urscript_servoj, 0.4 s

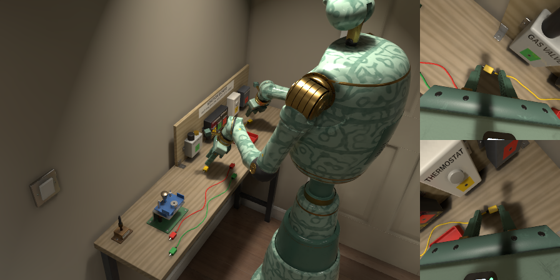R joints 18 12 -20 79 22 -79 59, 522 -255 918, 47 -15 -87, -28 -96 1, 39. L joints 14 9 -36 88 18 -99 100, 448 174 915, 41 27 -87, 56 -83 1, 39. Torso joints 525. Base. Camera -382 1203 1982, 51 -63 -59, -77 -64 2
servoj([0.3208, 0.2172, -0.3513, 1.3775, 0.3851, -1.3840, 1.0232]) # right
rq_move(166) # right
servoj([0.2455, 0.1625, -0.6202, 1.5352, 0.3071, -1.7233, 1.7537]) # left
rq_move(166) # left
set_torso([0.525])
set_base([0.000, 0.000, 0.0000])

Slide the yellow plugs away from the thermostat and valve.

servoj([0.3575, 0.0670, -0.2764, 1.2878, 0.1811, -1.5059, 1.3307]) # right
servoj([0.2818, -0.0108, -0.5118, 1.3844, 0.1914, -1.8559, 2.0042]) # left
set_base([0.000, 0.000, 0.0001])
